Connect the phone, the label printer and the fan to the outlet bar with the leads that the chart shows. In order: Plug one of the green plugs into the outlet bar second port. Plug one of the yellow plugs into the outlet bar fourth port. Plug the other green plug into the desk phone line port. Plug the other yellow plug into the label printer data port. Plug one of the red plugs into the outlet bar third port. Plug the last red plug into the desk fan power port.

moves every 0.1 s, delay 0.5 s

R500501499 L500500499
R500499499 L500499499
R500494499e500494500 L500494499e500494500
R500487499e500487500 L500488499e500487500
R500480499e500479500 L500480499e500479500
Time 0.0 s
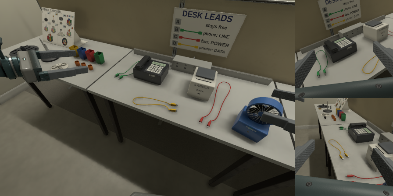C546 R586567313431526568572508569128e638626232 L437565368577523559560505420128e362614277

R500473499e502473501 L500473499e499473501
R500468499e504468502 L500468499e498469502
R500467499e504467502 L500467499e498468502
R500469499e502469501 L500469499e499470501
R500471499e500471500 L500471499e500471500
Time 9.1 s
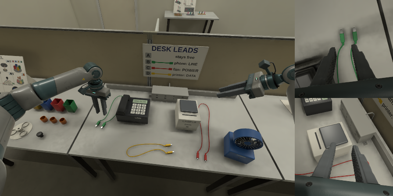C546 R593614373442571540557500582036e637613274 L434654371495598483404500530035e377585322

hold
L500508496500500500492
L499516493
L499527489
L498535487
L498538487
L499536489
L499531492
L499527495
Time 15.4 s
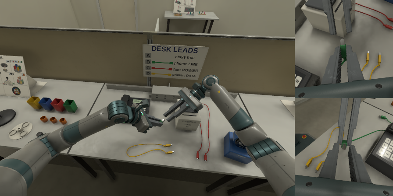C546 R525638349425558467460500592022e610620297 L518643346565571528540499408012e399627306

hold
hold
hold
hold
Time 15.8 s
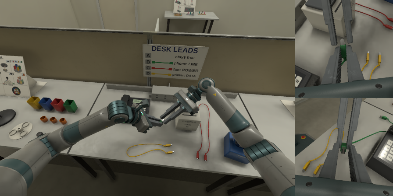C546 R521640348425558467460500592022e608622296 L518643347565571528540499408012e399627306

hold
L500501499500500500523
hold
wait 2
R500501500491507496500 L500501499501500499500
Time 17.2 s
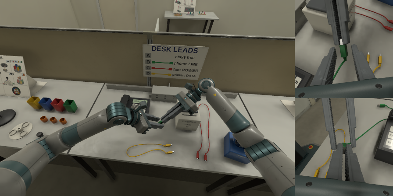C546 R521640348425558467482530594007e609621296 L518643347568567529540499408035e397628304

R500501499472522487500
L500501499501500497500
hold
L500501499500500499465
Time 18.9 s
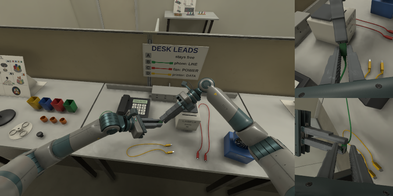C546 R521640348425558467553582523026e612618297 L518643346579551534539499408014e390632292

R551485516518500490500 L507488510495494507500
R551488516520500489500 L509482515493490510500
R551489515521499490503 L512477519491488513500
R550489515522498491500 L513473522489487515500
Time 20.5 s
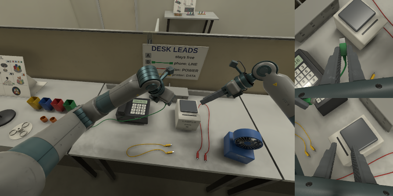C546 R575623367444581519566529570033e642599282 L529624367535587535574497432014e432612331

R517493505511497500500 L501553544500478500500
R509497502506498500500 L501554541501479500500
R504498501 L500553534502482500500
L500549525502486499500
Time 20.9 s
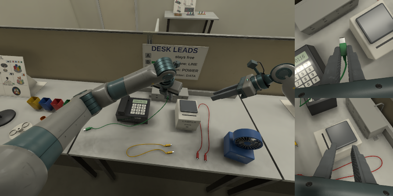C546 R588618371443575534560510579033e648597273 L531630380518592535588500453014e440598340

L499544516503490499500
L499539509503494499500
L499529504
L499517502502498500500
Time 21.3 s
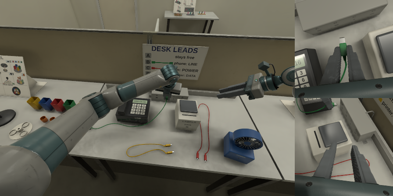C546 R594616373442571540557500582033e650597268 L532647394509593537597501476014e448601339

hold
hold
L499501499
hold
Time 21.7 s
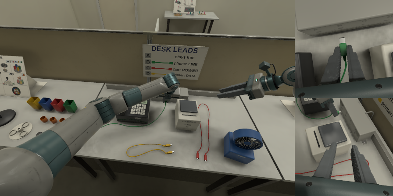C546 R594616373442570540557500582033e650597267 L532661400505592540599501487014e453605336

hold
hold
hold
R498500499
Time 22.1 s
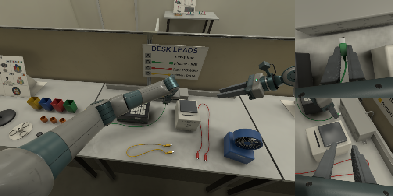C546 R594616373442570540557500582033e650597267 L532664400504591541599501488014e454607335

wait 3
L499500507500500499504
L500501514
L500504518
L501507518500500499500
L501509513
L500510507500500499500
L500511502
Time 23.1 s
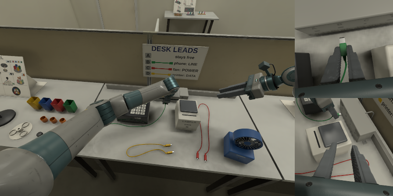C546 R594616373442570540557500582033e650597268 L532664401504591541599501488014e454607335

L499510500e501500500
L500507499e501499501
L499504500e501497502
L499502503e502495503
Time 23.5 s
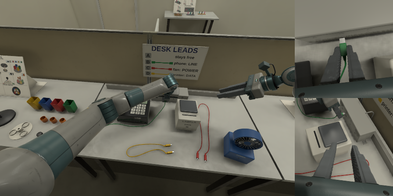C546 R594616373442570540557500582033e650597268 L532665406505591540599500488014e456605335

L499501507e504492504
L500500510e507492504
L501501512e509492503
L501500514
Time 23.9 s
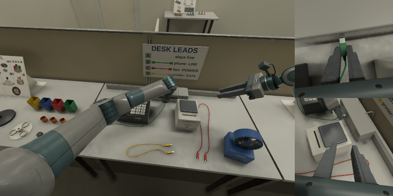C546 R594616373442570540557500582033e650597268 L533668407505591540599499488014e457605335

L501501514
L500501513
hold
hold
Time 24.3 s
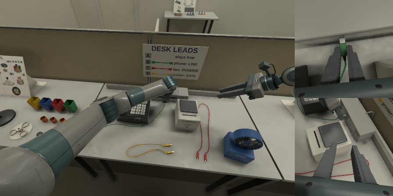C546 R594616373442570540557500582033e650597268 L533669409505592540599499488014e458604336

hold
hold
L499501505502500500490
L499500501
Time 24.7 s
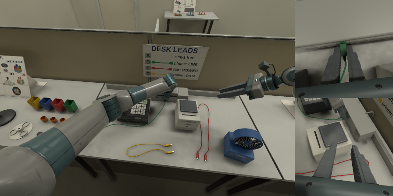C546 R594616373442570540557500582033e650597268 L533669412505592539599500489014e461602337

R499501500 L498500499
L498499497
hold
hold
hold
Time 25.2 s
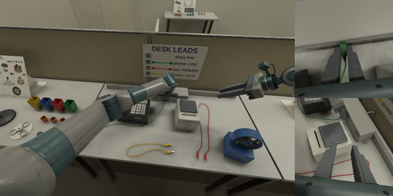C546 R594616373442570540557500582033e650597268 L533669412505592539599500489014e461601337

hold
R493503496499506499500 L499499499500500500521
R485506492497512498500 L499498499
R475510486495521496500 L499490497501501500500
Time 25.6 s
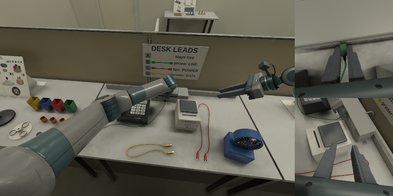C546 R594616373442570540557500582033e650597267 L533669411505592540599500488014e459602336

R467513482494528495500 L498480493501502500500
R461515479493534494500 L494464488502505499500
R458516476492537495500 L488452483503509499500
R457516475491538496500 L477450481504514498500
R457515474491539497500e457534541 L467456481506519498500
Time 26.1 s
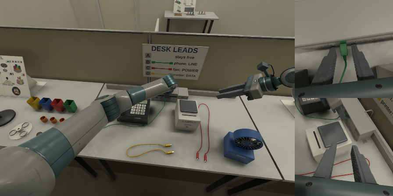C546 R592617372444572542561501579033e651597266 L533669411505592540599500488035e459602336

R457515474491540498500e448535549 L460463483507522498500
R456515473490540498500e447523556 L457467483507524497500
R456515472490540499500e449507560 L457469483507524496500
R456515471489539500500e451494562 L457470483506524496500
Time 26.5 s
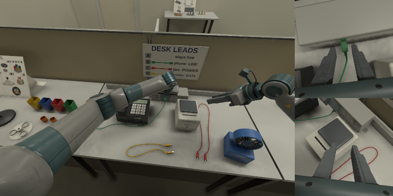C546 R581622366465578551584501554033e649600266 L532659408507591542599500484035e452600338

R457515471489538501500e459475564 L458472483506524496500
R459515471490536501500e466456565 L460473484506523496500
R460515471490536502500e467446564 L460473483505523495500
R459516470490537503500e462450558 L459471483505523494500
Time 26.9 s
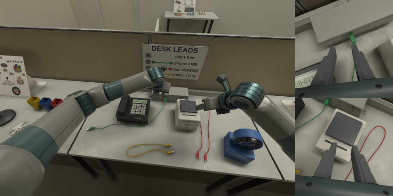C546 R565628357493585551600503509033e631611285 L519644402521586546591499459035e424598339

R458517468490538504500e454460550 L458470482505524494500
R455517468490539506500e452476539 L457470482505524493500
R453517468491539507500e452484531 L458470482505524493500
R452518468492539508500e456488525 L459471482504524493500
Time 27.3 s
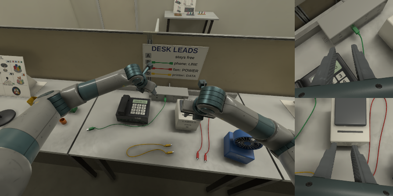C546 R553632349509590542596503472033e622605300 L508636398535582545580499439035e407595335

R459525472493537508500e467489518 L465474484504520494500
R469535478494533507500e480493511 L472479487503516495500
R482540485495526506500e492495505 L482486491502511496500
R492538492497518505500e500502499
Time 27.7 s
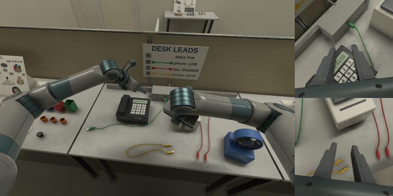C546 R539637339520594527576502435033e608592317 L494627393550577538561499421035e387589327

R498528496e504504497
R500516498499505502500
hold
R500503499500501501500
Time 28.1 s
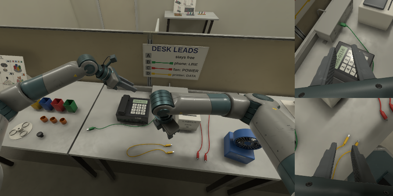C546 R526645331520597511544501410033e596588324 L483619388563572529541500409035e373583318

hold
hold
hold
hold
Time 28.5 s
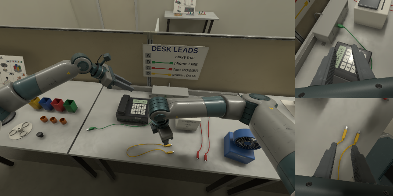C546 R523655329517598505529500404033e596589324 L480616387566570526536500407035e370582317

R501500499
R502500499 L502501498
hold
hold
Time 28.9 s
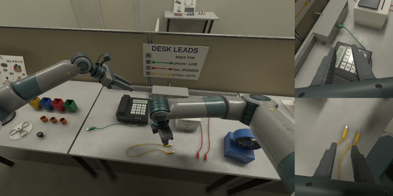C546 R523656329517599505528500404033e596589324 L480616387566570526536500407035e370582317

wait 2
R504508501500500500493
R508516502500501500500
R512527503
R515533504
R515535504501501500500
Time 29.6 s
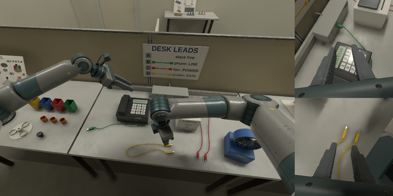C546 R524655329517599505528500404033e597589324 L480617386566570526536500407035e370582317

R513534504501501500500
R509530502
R505526501e503509494
R503523500
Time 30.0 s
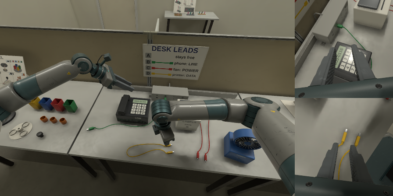C546 R526661330517599504527499404026e599591322 L480617386566570526536500407035e370583317

R502519500
R501513500
R501507499
hold
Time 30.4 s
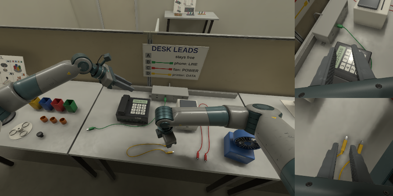C546 R530671331517598505527500404026e602596319 L480617386566570526536500407035e370583317

hold
hold
R500501499500500500474
hold
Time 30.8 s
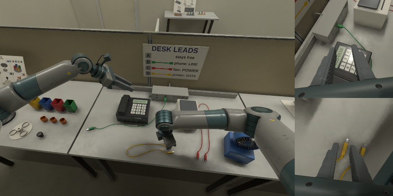C546 R530677331517598505527500404026e602599317 L480617386566570526536500407035e370583317

hold
hold
hold
hold
R500491500500497500500
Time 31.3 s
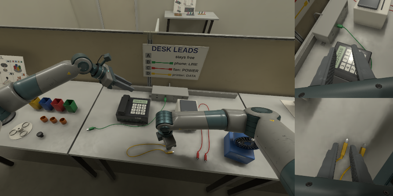C546 R530677331517598505527500404020e602599317 L480617386566570526536500407035e370583317

R501480500501493499500
R502467503501485498500
R503460507502478497500 L501500499
R504461512503470496500e502463515 L505501498500503499500
R505467515503466495500e505464513 L510502497501506497500
R506474517504463495500e506465510 L517504495501511495500
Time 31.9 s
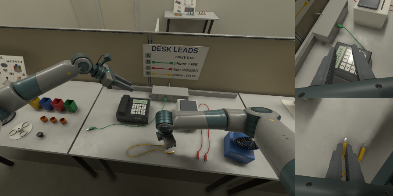C546 R530676331517598505528500404008e602599317 L480617386566570526536500407035e370583317

R506479518504462495500e509468507 L523505493502515494500
R505480519505462496500e512469504 L528505491502519492500
R505481519505462497500e516469501 L531506490502521491500
R504481518505462498500e520470498 L531507490501521491500
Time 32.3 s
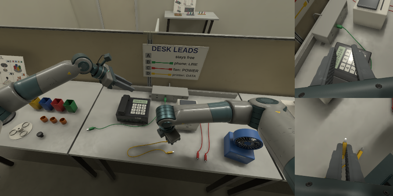C546 R531663335518597514556501417008e603587322 L482617386568570524534499406035e371583317

R504481518505462498500e523471495 L532507490500521491500
R503481518506462499500e525472492 L531507490500521491500
R503481518506462499500e529473489 L531506489500522490500
R503482517506462500500e529471487 L530507489499522490500
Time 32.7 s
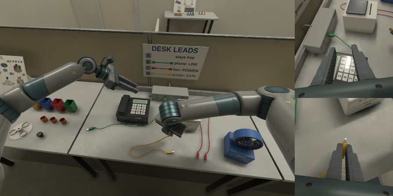C546 R533657340515596524582501443008e605580324 L488618384575565513518499402035e374586319

R502481517506462500500 L530506489499522490500
R502481516506462501500 L530506489498521491500
R501481516506462502500 L530506488498521491500
R501481515506462503500e532475478 L530507486497521491500
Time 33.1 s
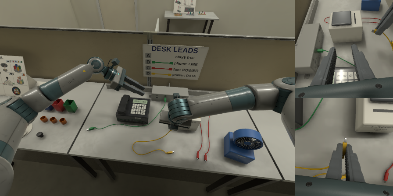C546 R534650347503594535599501488008e614568322 L499621381583556492491499400035e386594324

R502481515506462503500e530472478 L531508484497521492500
R501481514506462503500e525473480 L531510481497518493500
R501481513505464503500e520473483 L530510478497516494500
R501484510504470503500e514478487 L527511477498512495500
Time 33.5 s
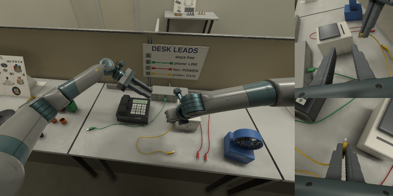C546 R534644352489592539597501525008e621561318 L508623378584547473470499405035e397598329

R501487508504478503500e509481491 L522509480498510496500
R500492504503487502500e505489495 L515507486
R500496502e502494498
Re501500499
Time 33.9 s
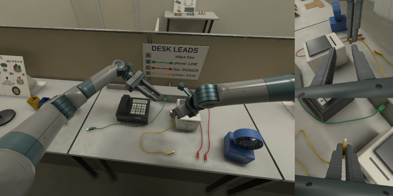C546 R535638357471589536578501563008e631552311 L517625373580538453450499414035e414600334

R499500500500499500500
hold
hold
hold
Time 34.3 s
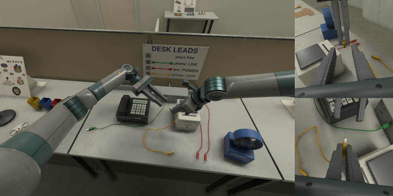C546 R535635359460586531561500579008e634547308 L524628368576534444441500419035e424603336

hold
R500501499
L499501499
R500502498 L498501499
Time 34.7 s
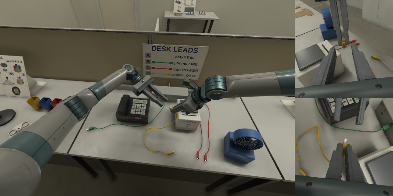C546 R535634360460586530560500580008e635546307 L525628367576534444440500420035e424603336

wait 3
L505503495500500500494
L511505491501500500487
L517508487
L519508486501501500500
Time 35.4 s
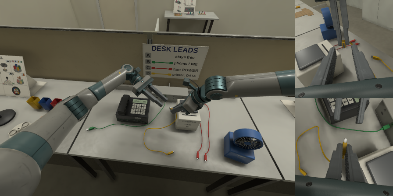C546 R535634359460586530560500580008e635546307 L524628367576534444441500420035e424603336

L518508486
L514507489
L509505492
hold
L501501498
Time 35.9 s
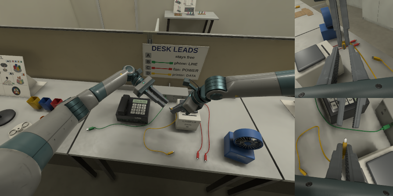C546 R535634359460586530560500580008e635546307 L527629365576534444441500420022e425604335

L500500499500500500478
hold
hold
hold
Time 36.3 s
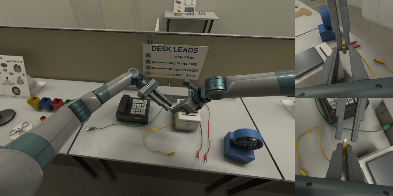C546 R535634359460586530560500580008e635546307 L532631362575535444440500420022e427606334

hold
hold
R499501499500499500527
hold
